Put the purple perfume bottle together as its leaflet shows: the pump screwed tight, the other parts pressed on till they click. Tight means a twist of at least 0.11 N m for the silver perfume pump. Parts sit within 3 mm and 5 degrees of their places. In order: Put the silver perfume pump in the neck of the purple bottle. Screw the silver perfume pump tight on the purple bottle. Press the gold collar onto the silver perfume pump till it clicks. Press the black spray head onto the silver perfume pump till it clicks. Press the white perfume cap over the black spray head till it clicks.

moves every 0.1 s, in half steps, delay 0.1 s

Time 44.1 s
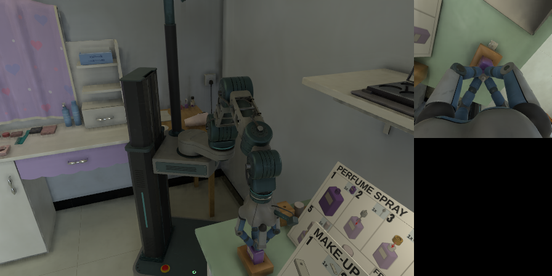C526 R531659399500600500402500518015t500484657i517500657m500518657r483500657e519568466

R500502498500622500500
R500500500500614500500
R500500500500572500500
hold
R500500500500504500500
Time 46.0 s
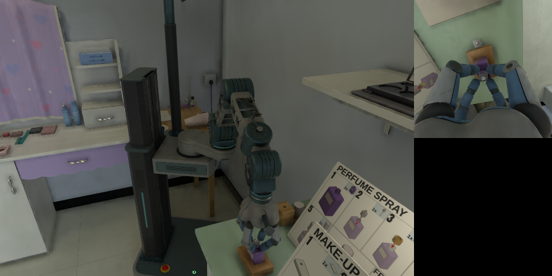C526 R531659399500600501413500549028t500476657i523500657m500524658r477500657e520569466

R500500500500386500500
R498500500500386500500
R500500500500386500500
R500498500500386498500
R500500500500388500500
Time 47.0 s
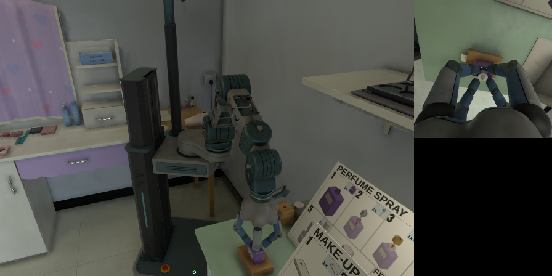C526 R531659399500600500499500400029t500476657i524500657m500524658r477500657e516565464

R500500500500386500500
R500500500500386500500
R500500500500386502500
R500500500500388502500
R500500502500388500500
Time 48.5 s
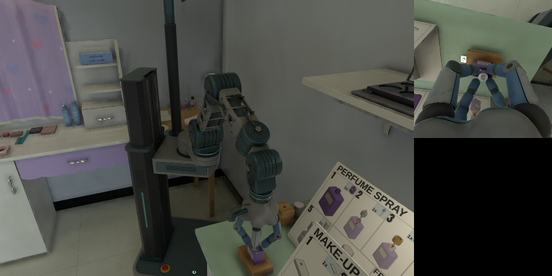C526 R531659399500600500516500599022t500479657i521500657m500520658r479500657e508564461

R500500500500482500500t500505500i495500500m500494499r505500500
R500500500500522498500i495500500m500499499r505500500
R500500500500574500500t500502500i498500500r501500500
R500500500500610500500t500503498i494500497m500493497r505500497
R500500500500622500500t500506496i489500494m500486494r511500494
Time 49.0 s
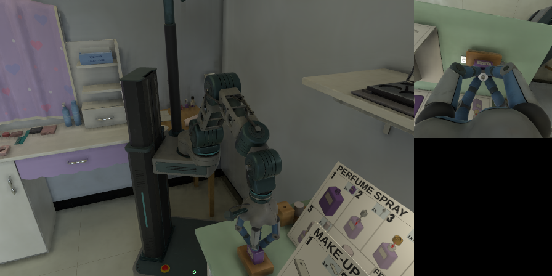C526 R531659399500600500551500586018t500482658i519500658m500519658r482500658e509564461

R500500500500622500500t500509494i485500491m500482491r516500491
R500500500500622500500t500509495m500484492r515500492
R500498500500622500500
R500498500500622502500i486500493
R500498500500622502500
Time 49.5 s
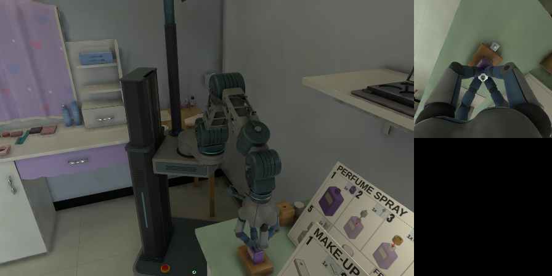C526 R531659399500600500600500493016t500483656i517500657m500517657r483500657e512564463

R500500502500622500500
R500500502500622500500
R500500500500622500500
R500500500500622500500
R500498500500622500500
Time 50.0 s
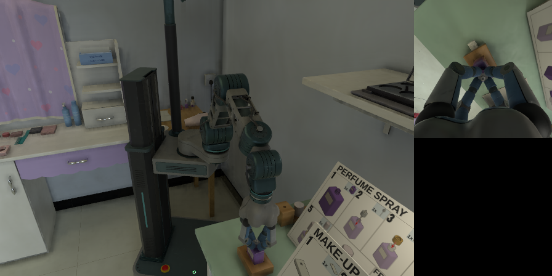C526 R531659399500600500537500407015t500483656i517500657m500517657r483500657e516565464

R500498502500622500500
R500500500500622500500
R500500500500622500500
R500500500500622500500
R500498500500622500500
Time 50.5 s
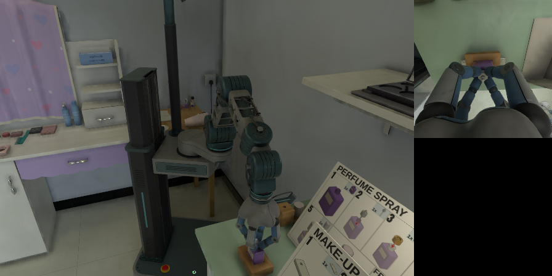C526 R531659399500600500433500426015t500483656i517500657m500517657r483500657e518567465

R500498502500622500500
R500498500498622500500
R500500500498622500500
R500500500500622500500
R500500500500622500500
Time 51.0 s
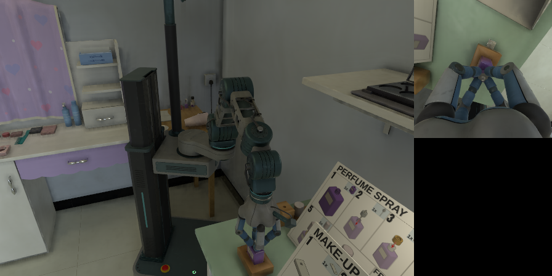C526 R531659399500600500404500527015t500483656i517500657m500517657r483500657e520568466

R500500500500622500500t500507497
R500498502500622500500
R500498500500596500500
R500498500500548500500
R500498500498514500500
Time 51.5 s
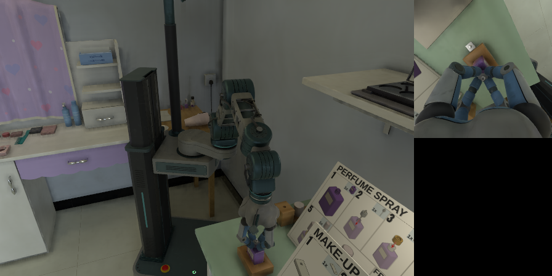C526 R531659399500600500459500591016t500482656i517500657m500517657r483500657e521570466

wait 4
Ri487500494
Rt500504499i494500497m500493497r507500497
Rt500499500i501500500m500501500r499500500
Rt500498500i502500500m500503500r497500500
Rt500496500i504500500m500504500r496500500
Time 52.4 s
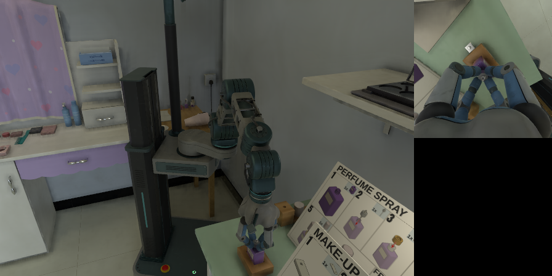C526 R531659399500600500460500592019t500481657i519500657m500519658r481500657e521569467

hold
Rm500503500r497500500
Rt500499500i502500500m500503500r497500500
Rt500499500i502500500
R500500500500470500500t500498500
R500500500500424500500
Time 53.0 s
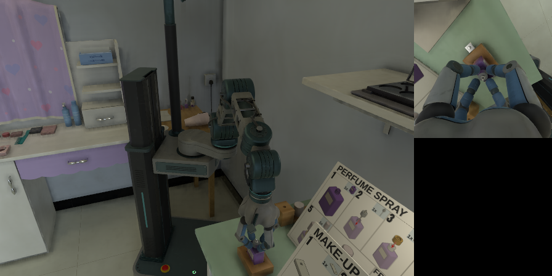C526 R531659399500600500460500592026t500478657i523500657m500523658r477500657e521569467

R500500500500392500500
R500500500500382500500
R500500500500382500500
R500500500500382500500
R500500500500382500500
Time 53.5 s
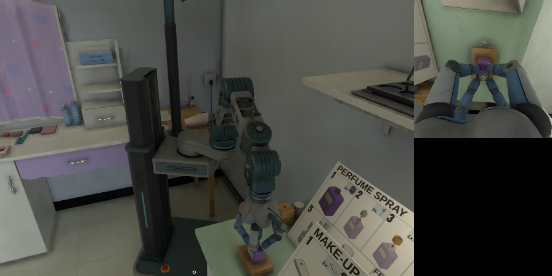C526 R531659399500600500401500515029t500476657i524500657m500524658r476500657e519568466

R500500500500382500500
R500500500500382500500
R500500500500382500500
R500500500500382500500
R500500502500382500500
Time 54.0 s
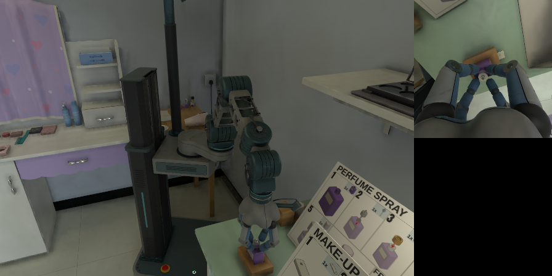C526 R531659399500600500440500420029t500476657i524500657m500524658r476500657e518566465

R500500500500382500500
R500498500500382500500
R500500500500382502500
R500500500500382500500
R500500500500382500500
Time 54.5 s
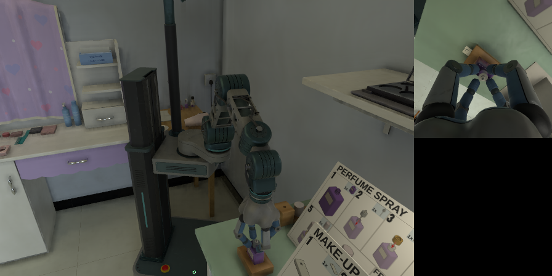C526 R531659399500600500542500409029t500476657i524500657m500524658r476500657e515565464

R500500500500382500500e483494493
R500500500500382500500
R498500500500382500500
R500500500500382500500
R502498500500382500500
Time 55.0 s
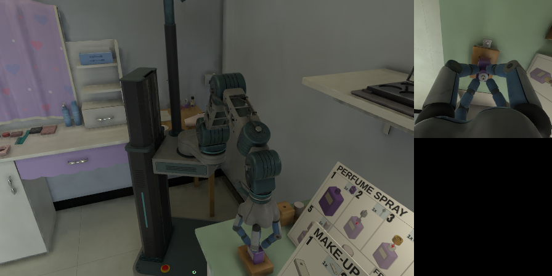C526 R531659399500600500600500494029t500476657i524500657m500524658r476500657e512564462

R500498500500384500500
R500500500500384500500
R500500500500382500500
R500500500500382500500m500498499r501500500
R500500500498400500500t500504500i496500500m500495499r504500500
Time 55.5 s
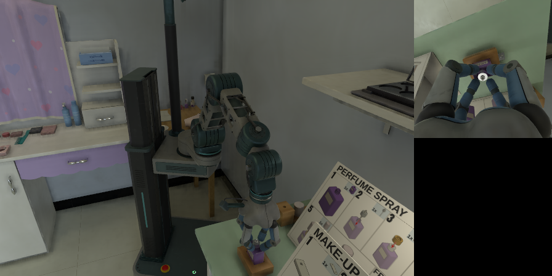C526 R531659399500600500553500585029t500476657i524500657m500524658r476500657e509564461

R500500502498428500500m500495500
R500500502500458500500i496500500r504500500
R500500500t500504500i496500500m500496500r505500500
R500500500500528500500t500504500i496500500m500495500
R500500500500580500500i496500500m500495500r505500500
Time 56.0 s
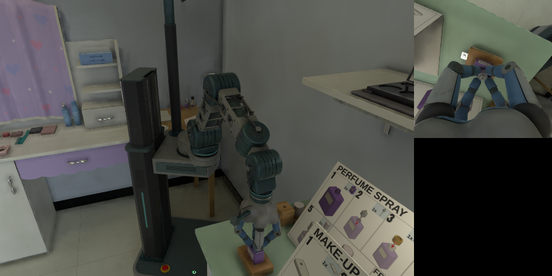C526 R531659399500600500511500599019t500481657i519500657m500518657r481500657e508564461

R500500500500612500500t500501499i497500498m500497498r504500498
R500500500500620500500t500505497i492500496m500491495r509500495
R500500500500622500500t500509495i486500492m500486491r515500491
R500500500500622500500m500485492r515500492
R500500500500622500500i486500493
